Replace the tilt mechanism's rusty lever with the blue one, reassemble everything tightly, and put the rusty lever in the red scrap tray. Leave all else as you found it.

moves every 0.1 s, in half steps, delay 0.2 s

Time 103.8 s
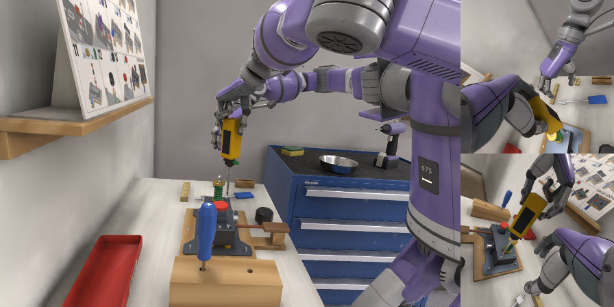C515 R500551463486598484439479424060t515510624i524584626m506585625r490540567e587494516 L503532437500600500576500435035t516479624i524429625m507429625r490457556e535475347

L499498498
L497498499e497510499
hold
hold
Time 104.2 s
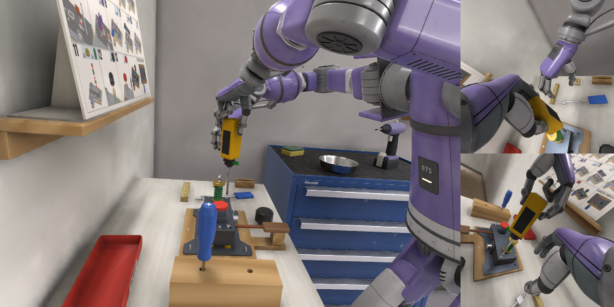C515 R500551463487598484439479424060t515510624i524584626m506585625r490540567e587494516 L503532437500600500576500435035t516479624i524429625m507429625r490457556e535475347

hold
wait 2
L500504500
L500510500
L502514499
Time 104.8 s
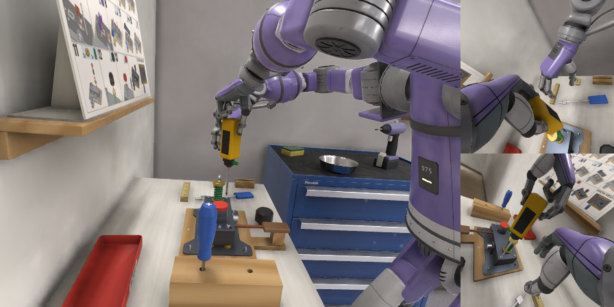C515 R500551463487598484439479424060t515510624i524584626m506585625r490540567e587494516 L503532437500600500576500435035t516479624i524429625m507429625r490457556e535477346

L500512500
L500512500
L500516500
L502514499
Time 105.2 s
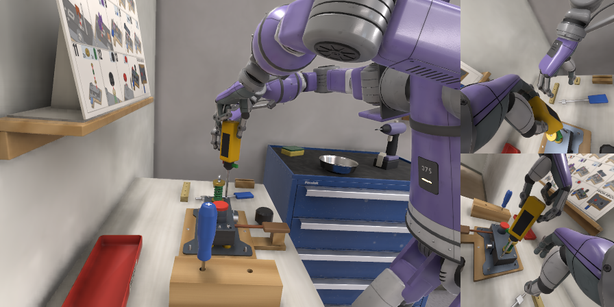C515 R500551463487598484439479424060t515510624i524584626m506585625r490540567e587494516 L503534437500600500576500435035t516479624i524429625m507429625r490457556e535478346

hold
hold
hold
L499512498t508456481i497523493m498522492
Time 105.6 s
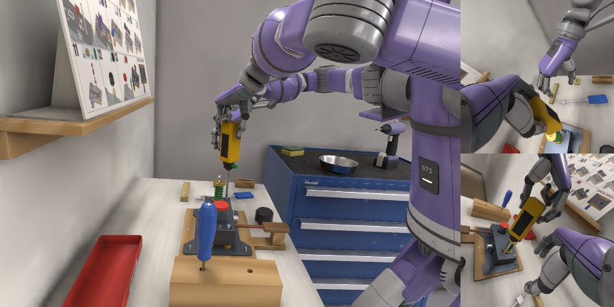C515 R501551463487598484439479424060t515510624i524584626m506585625r490540567e587494516 L503535437500600501576500435035t513479624i524429625m507428625r490457556e535478346

L499514498
hold
hold
hold
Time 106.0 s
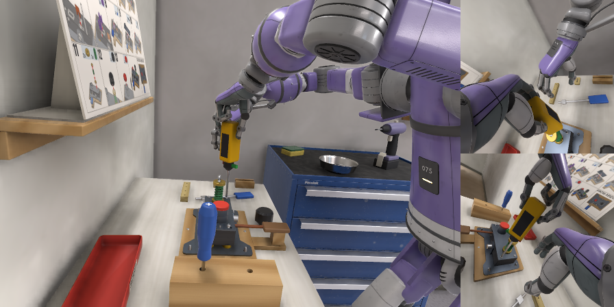C515 R501551463487598484439479424060t515510624i524584626m506585625r490540567e587494516 L503535437500600501576500435035t515479624i524429625m506428625r490457556e535479346

hold
L502514496
hold
L502514496
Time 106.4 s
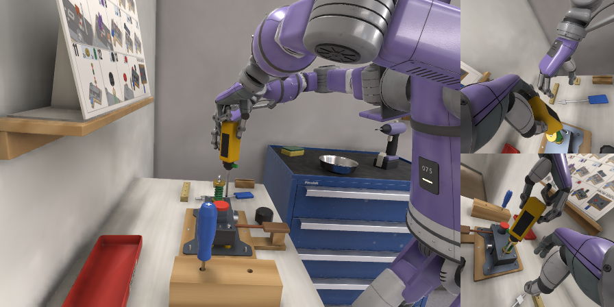C515 R501551463487598484439479424060t515510624i524584626m506585625r490540567e587494516 L503535437500600501576500435035t515479624i524429625m506428625r490457556e535478346

hold
L501514497
hold
hold
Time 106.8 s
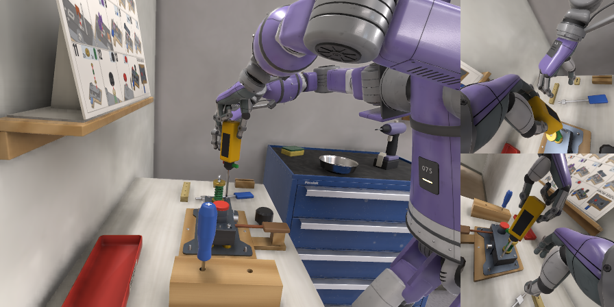C515 R501551463487598484439479424060t515510624i524584626m506585625r490540567e587494516 L503535437500600501576501435035t515479624i524429625m506428625r490457556e535478346

L501514497
hold
hold
L499514498
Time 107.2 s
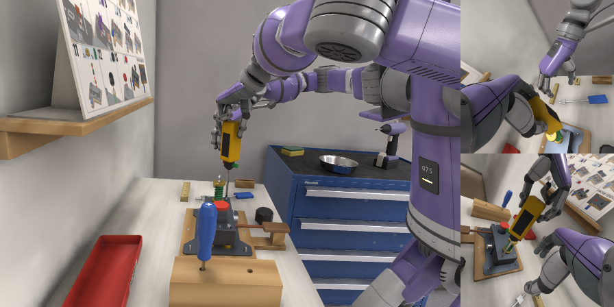C515 R501551463487598484439479424060t515510624i524584626m506585625r490540567e587494516 L503534437500600501576501435035t515479624i524429625m506428625r490457556e535478346

hold
L501514497
L501514497
hold
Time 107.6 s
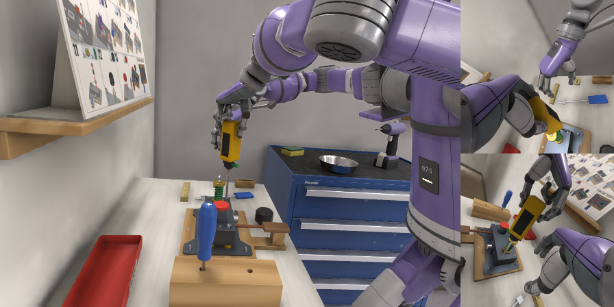C515 R501551463487598484439479424060t515510624i524584626m506585625r490540567e587494516 L503534437500600501576501435035t515479624i524429625m506428625r490457556e535478346

hold
hold
hold
hold
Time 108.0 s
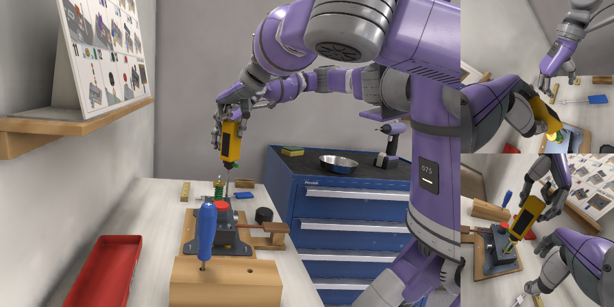C515 R501551463487598484439479424060t515510624i524584626m506585625r490540567e587494516 L503534437500600501576501435035t515479624i524429625m506428625r490457556e535478346

hold
L499500498e497512499
L499484498e496518498
L499470498
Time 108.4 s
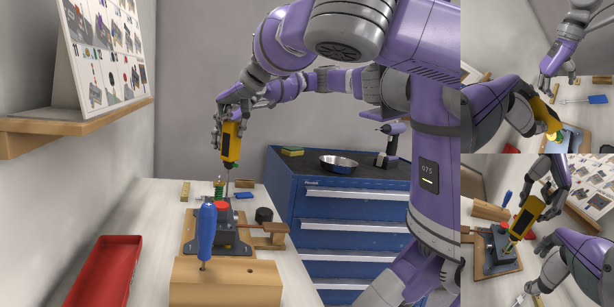C515 R501551463487598484439479424060t515510624i524584626m506585625r490540567e587494516 L503534437500600501576501435035t515479624i524429625m506428625r490457556e535478346

L500458500
L493472504
L483488506
L462500508497500499500
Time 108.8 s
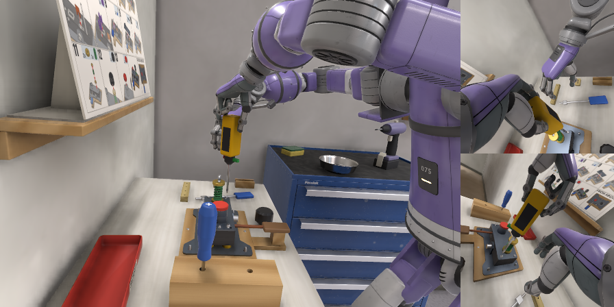C515 R500551463487598484439479424060t515510624i524584626m506585625r490540567e587494516 L503529436500600500576500435035t516479624i524429625m506429625r490457556e534479345

L448504505
L449508495
L461512487
L476516489
